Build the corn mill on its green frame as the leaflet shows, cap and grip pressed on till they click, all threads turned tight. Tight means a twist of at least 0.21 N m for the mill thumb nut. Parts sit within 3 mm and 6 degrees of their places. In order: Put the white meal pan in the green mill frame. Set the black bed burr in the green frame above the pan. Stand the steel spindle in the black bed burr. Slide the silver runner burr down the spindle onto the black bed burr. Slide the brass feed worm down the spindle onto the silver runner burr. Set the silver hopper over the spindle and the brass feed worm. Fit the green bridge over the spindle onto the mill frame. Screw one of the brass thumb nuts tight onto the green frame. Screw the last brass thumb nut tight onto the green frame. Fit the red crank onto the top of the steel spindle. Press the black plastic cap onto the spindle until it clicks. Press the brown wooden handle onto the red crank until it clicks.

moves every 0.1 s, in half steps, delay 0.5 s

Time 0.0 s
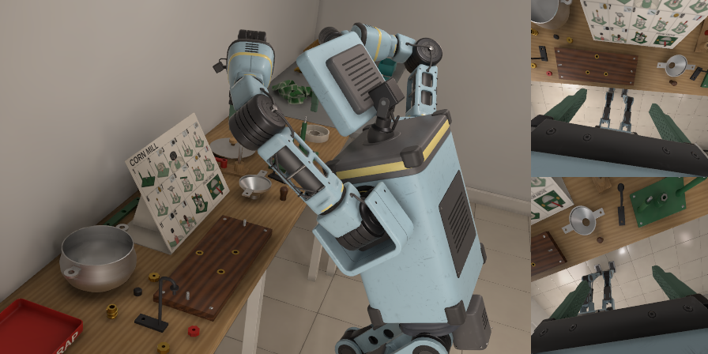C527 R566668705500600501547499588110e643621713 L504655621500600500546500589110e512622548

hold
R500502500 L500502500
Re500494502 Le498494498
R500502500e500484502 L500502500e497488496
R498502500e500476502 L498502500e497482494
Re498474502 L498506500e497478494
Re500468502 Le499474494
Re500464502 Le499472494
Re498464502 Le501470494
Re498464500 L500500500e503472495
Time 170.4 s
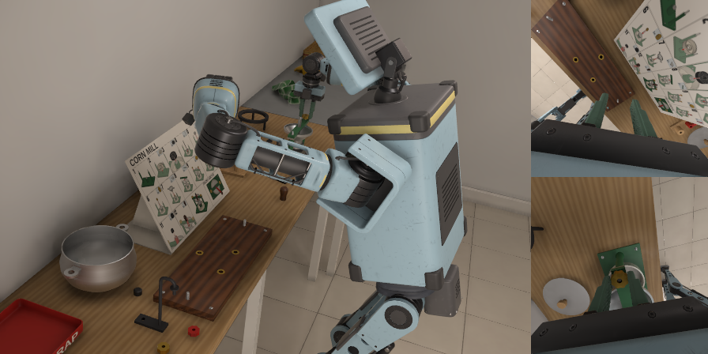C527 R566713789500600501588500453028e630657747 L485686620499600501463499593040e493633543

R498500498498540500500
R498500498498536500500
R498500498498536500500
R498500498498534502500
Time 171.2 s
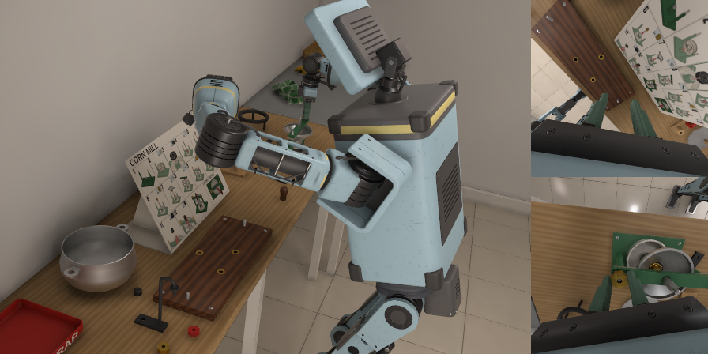C527 R566713789500600501496501400028e630657747 L485686620499600501463499593040e493633543

hold
R498500498498452500510
R498500498500408500509
R498500498500390502500
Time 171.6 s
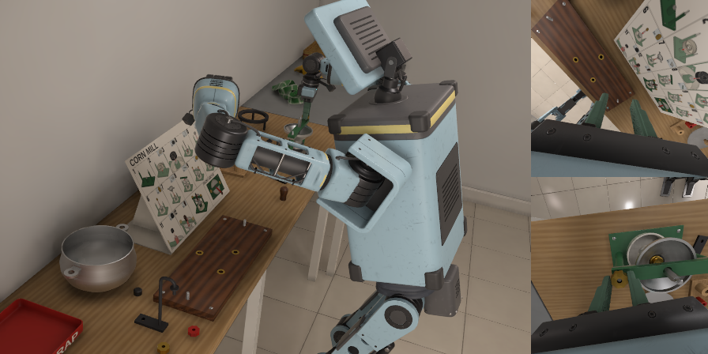C527 R566713789500600501476501403028e630657747 L485686620499600501463499593040e493633543

R502500500500388502500e500496502
R502500502500388500500
R500500502502390500500
R500502500502390500500
R500500500500390500500e504496497
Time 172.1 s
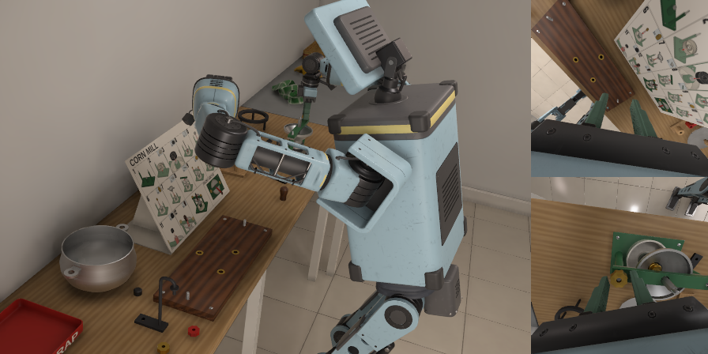C527 R565713789500600500508500400037e630657747 L484686620499600501463499593040e493633543

R500500500500390500500
R500500500500390502500
R500502500502390500500
R500500500502390500500
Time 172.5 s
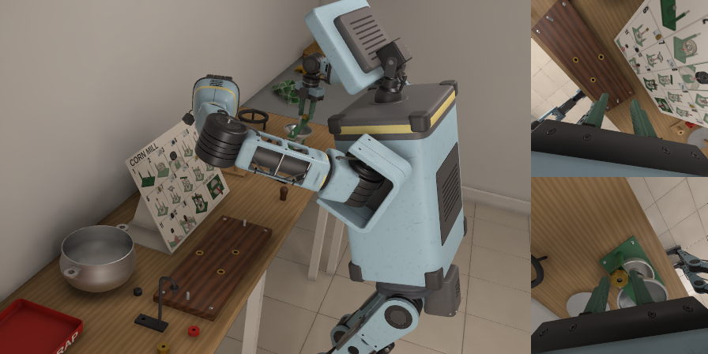C527 R565713789500600500579500439037e630657747 L484686620499600501463499593040e493633543

R500500498502390500500e500494500
R500500500500390502500
R500498500500390502500
R502502500502388500500
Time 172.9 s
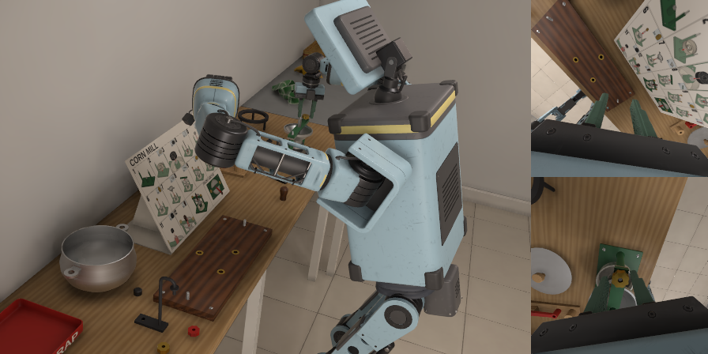C527 R565713789499600500599501517037e630657747 L484686620499600501463499593040e493633543

R500500500502390500500
R500500500502390500500e500494500
R500500500502390500500
R500500500502390502500
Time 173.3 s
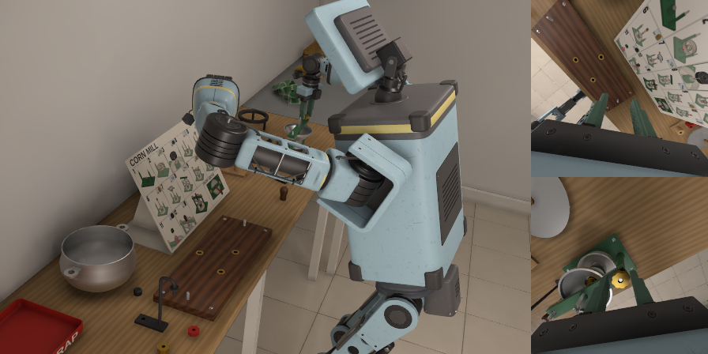C527 R565713789499600500555500583037e630657747 L484686620499600501463499593040e493632543

R500500500500390500500
R500500502500390500500
R500500500502390502500e502496502
R500500500502390502500
